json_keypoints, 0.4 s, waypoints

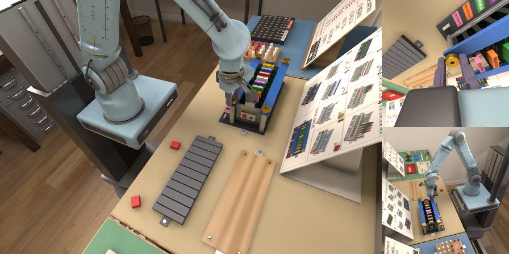R 471 75 111, 0 0 -100, 38 92 0, 25. Base. Camera 632 -383 567, -37 53 -76, 88 46 -11
{"arm": {"points": [470.1, 74.9, 231.3, 462.1, 54.4, 111.3, 479.1, 95.7, 111.4]}, "base": [0.0, 0.0, 0.000]}

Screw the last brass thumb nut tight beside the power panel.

{"arm": {"points": [464.0, 81.2, 231.3, 455.3, 77.0, 111.3, 473.8, 85.1, 111.3]}, "base": [0.0, 0.5, 0.000]}
